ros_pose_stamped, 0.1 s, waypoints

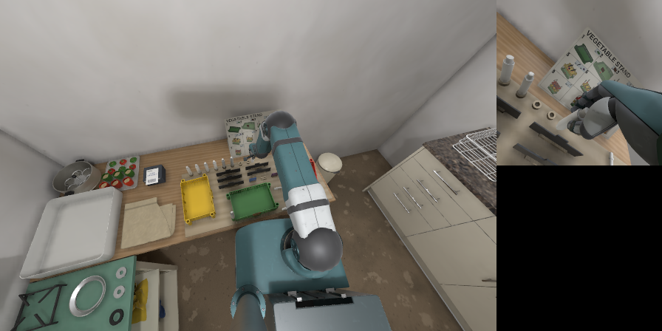R 661 98 167, 5 1 -100, 99 13 5, 14, tips 15 31 124, 24 60 125, 6 61 125. Base. Head -4 58. Camera 9 169 1080, 53 -3 -84, -6 -100 0
pose: {position: {x: 0.6607, y: 0.0982, z: 0.1674}, orientation: {x: 0.658, y: 0.752, z: 0.019, w: 0.015}}
gripper: {position: 0.0144}
thumb: {thumb_x: 0.0153, thumb_y: 0.0313, thumb_z: 0.1236}
index: {index_x: 0.0241, index_y: 0.0604, index_z: 0.1252}
middle: {middle_x: 0.0060, middle_y: 0.0610, middle_z: 0.1252}
base: {forward: 0.0000, left: 0.0000, turn_left: 0.000}
head: {pan: -0.064, tilt: 1.006}

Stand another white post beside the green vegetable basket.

pose: {position: {x: 0.5870, y: 0.0626, z: 0.1768}, orientation: {x: 0.673, y: 0.740, z: 0.016, w: 0.012}}
gripper: {position: 0.0007}
thumb: {thumb_x: 0.0163, thumb_y: 0.0446, thumb_z: 0.1195}
index: {index_x: 0.0229, index_y: 0.0537, index_z: 0.1232}
middle: {middle_x: 0.0058, middle_y: 0.0547, middle_z: 0.1228}
base: {forward: 0.0001, left: 0.0000, turn_left: 0.000}
